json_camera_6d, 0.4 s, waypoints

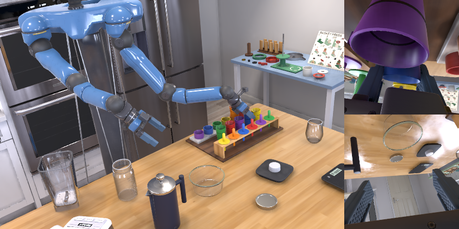R -59 88 1556, 80 58 14, 27 -56 79, 94. L 432 5 2062, 65 54 53, -37 -38 85, 51. Base. Camera 1049, -11 -89 -44
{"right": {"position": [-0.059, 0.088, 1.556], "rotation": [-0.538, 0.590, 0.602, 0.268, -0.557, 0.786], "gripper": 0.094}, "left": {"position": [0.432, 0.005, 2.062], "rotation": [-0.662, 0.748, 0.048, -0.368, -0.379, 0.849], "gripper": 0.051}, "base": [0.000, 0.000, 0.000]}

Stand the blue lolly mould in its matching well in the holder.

{"right": {"position": [-0.059, 0.088, 1.556], "rotation": [-0.539, 0.590, 0.602, 0.268, -0.557, 0.786], "gripper": 0.094}, "left": {"position": [0.431, -0.008, 2.056], "rotation": [-0.663, 0.748, 0.046, -0.367, -0.378, 0.850], "gripper": 0.041}, "base": [0.000, 0.000, 0.000]}
